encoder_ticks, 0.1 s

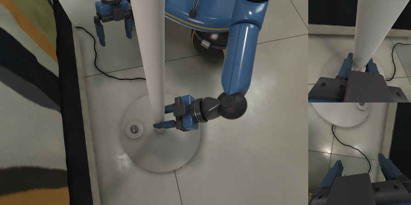R joints -19 -12 116 3 -79 -49, 426 -82 234, 38 18 -91, 87 -40 28, 94. L joints 20 14 66 59 -73 -90, 587 203 203, 47 -70 -54, -83 -56 1, 36. Torso joints 95. Camera 728 301 806, -28 -22 -94, -55 83 -3
1827,1913,3365,2079,1144,1496,94,2271,2203,2802,2718,1222,1020,36,95

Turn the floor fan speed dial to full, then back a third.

1826,1914,3365,2079,1143,1496,94,2289,2258,2723,2721,1232,992,27,95
